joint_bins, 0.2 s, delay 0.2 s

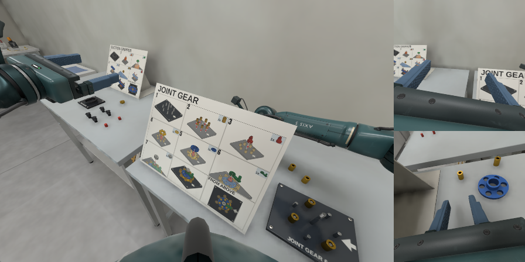R joints 80 42 -93 87 -69 29 -35, 589 -76 913, 38 72 -58, 88 -47 0, 38. L joints 27 77 -5 135 -129 40 26, 482 256 1191, 92 -38 -7, -38 -88 -27, 110. Torso joints 358. Base. Camera 115 0 1296, 77 0 -64, 1 -100 0

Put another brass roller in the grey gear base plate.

125 101 132 97 130 132 121 88 129 128 127 128 128 129 128 255 128 128 128 128
